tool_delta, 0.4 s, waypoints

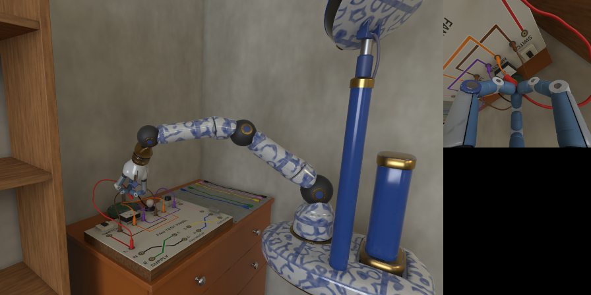R -331 347 911, -39 88 27, -88 -44 18, 4, tips 0 -12 130, 9 4 133, -9 4 132. Base. Camera 1439, 1 18 98, 100 -4 0

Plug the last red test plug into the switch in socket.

R541553518471504519496t500502500i492497494m508497494 B500500500
